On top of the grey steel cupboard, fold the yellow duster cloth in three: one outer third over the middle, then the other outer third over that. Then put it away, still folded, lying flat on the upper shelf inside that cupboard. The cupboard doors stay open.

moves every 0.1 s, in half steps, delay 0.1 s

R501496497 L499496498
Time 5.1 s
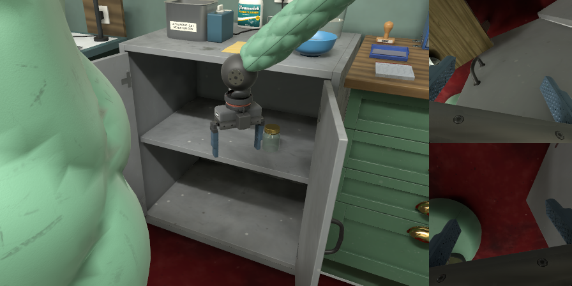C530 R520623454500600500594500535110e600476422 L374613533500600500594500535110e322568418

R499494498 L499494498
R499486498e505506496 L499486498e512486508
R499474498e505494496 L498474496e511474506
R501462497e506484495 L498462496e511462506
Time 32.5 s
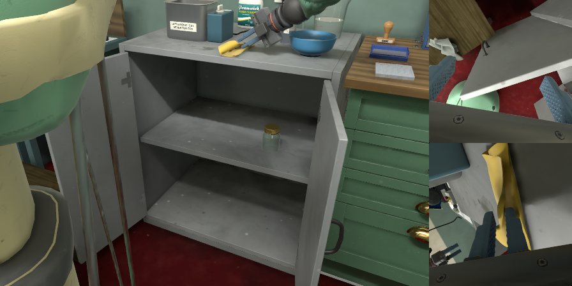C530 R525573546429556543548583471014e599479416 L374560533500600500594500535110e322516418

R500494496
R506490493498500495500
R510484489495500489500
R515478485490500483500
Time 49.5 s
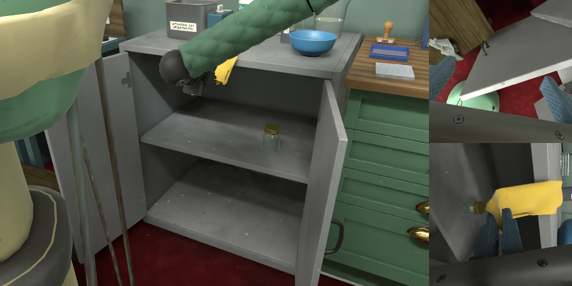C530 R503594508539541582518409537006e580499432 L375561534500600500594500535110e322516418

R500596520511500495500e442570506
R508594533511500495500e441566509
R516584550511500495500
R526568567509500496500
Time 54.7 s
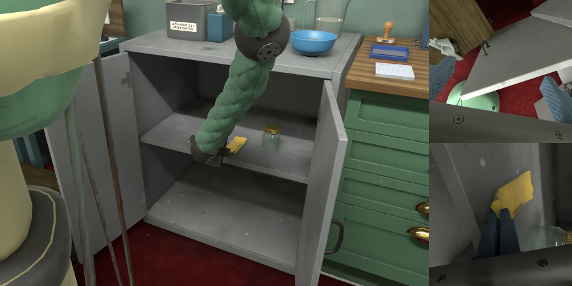C530 R516674541537550578521413545002e530541436 L374561533500600500594500535110e322516418

hold
R499494498500500500510
R499492498
R499492498
R498492496
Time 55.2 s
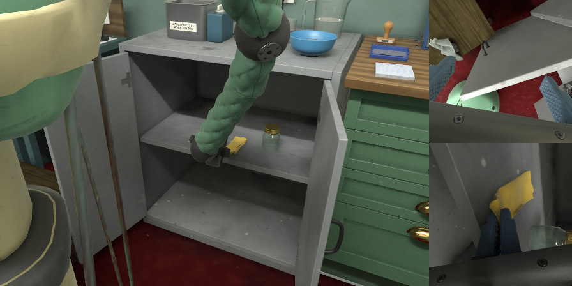C530 R516674541537550578521413545011e530541436 L374561533500600500594500535110e322516418

R494492487
R489490476
R484490464
R480488456500500500508
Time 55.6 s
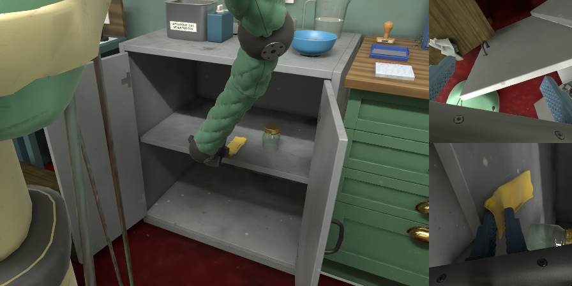C530 R514673539537550578521414546012e532540436 L374561533500600500594500535110e322516418

R477484449
R473478444502500499526
R468468433
R463460422500500500516e535488491
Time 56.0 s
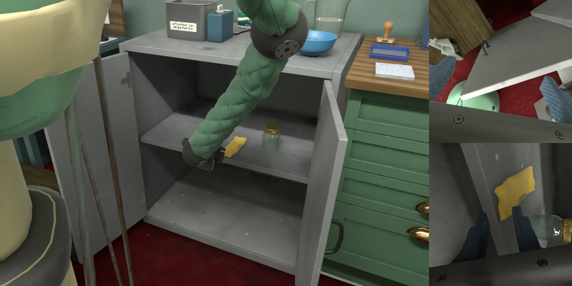C530 R510671529537550578521414545038e539539433 L374560533500600500594500535110e322516418

R465458422e533486492
R465460428500500500505e525490491
R475470445
R485480467
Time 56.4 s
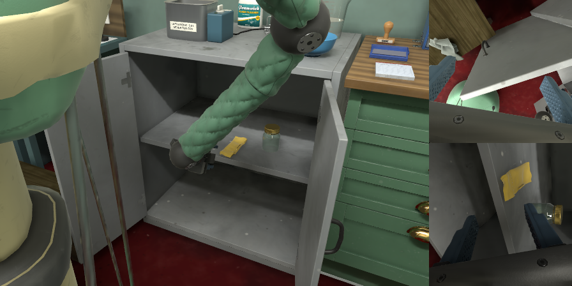C530 R501662511537551578522414546060e549534430 L374560533500600500594500535110e322516418

R493490484
hold
hold
R499496498
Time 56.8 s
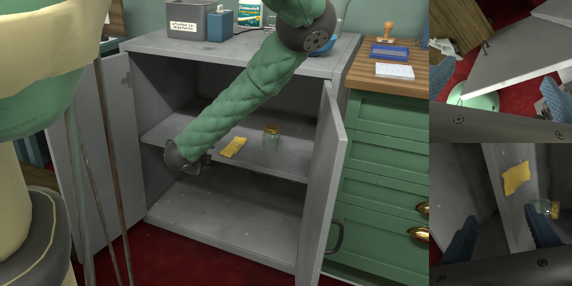C530 R500661508537550578521414546060e550534429 L374561533500600500594500535110e322516418

hold
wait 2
R499498498
hold
hold
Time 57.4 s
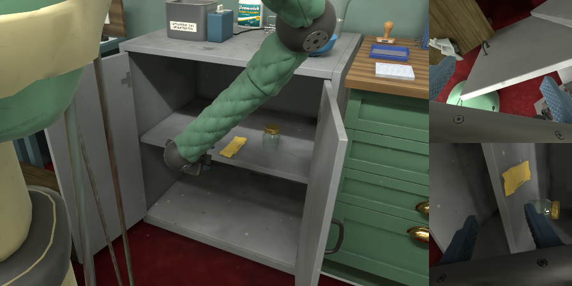C530 R500661508537550578521414546060e550534429 L374561533500600500594500535110e322516418

hold
hold
hold
hold
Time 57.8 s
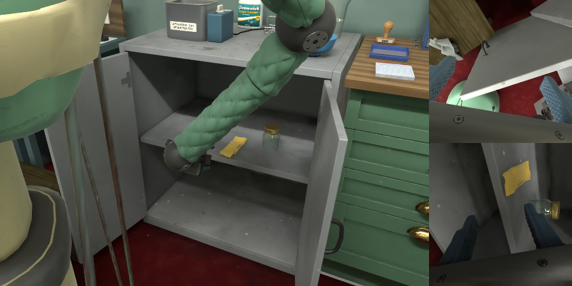C530 R500661508537550578521414546060e550534429 L374561533500600500594500535110e322516418

hold
hold
hold
hold
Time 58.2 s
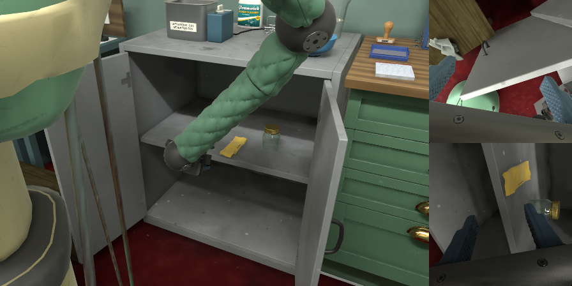C530 R500661508537550578521414546060e550534429 L374561533500600500594500535110e322516418

done
